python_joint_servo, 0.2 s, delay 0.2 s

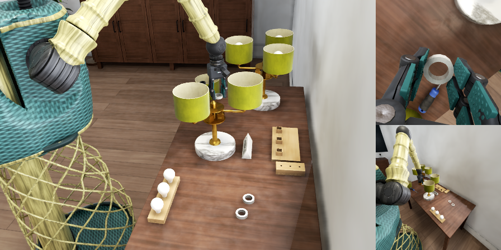R joints 130 -11 3 102 10 -28 106, 742 -111 178, 1 -1 -100, -97 24 -1, 39. Torso joints 688. Base. Camera 0 -1370 937, 35 77 -53, 89 -46 -7
arm.servo_j([2.272, -0.193, 0.048, 1.778, 0.168, -0.483, 1.847])
arm.gripper.move(0.039)
torso.move(0.688)
base.move(0.000, 0.000, 0.000)

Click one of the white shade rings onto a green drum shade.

arm.servo_j([2.414, -0.133, 0.010, 1.822, 0.150, -0.591, 1.789])
arm.gripper.move(0.028)
